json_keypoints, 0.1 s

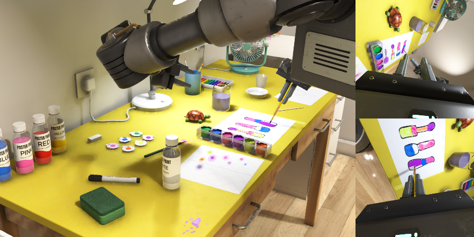R 489 -231 95, 32 14 -94, 86 38 35, 6. L 625 54 178, 5 -88 -47, 27 -44 86, 33. Camera -398 806 591, 75 -53 -40, -57 -82 1
{"right": {"points": [450.9, -248.3, 207.2, 478.3, -236.2, 90.3, 500.3, -226.4, 99.3]}, "left": {"points": [619.4, 159.8, 233.9, 632.3, 42.2, 200.8, 618.3, 65.3, 155.4]}}

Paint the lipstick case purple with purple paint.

{"right": {"points": [438.5, -253.5, 206.2, 467.7, -240.6, 90.1, 485.2, -232.8, 97.1]}, "left": {"points": [619.4, 160.0, 233.9, 632.4, 42.3, 200.8, 618.4, 65.5, 155.4]}}
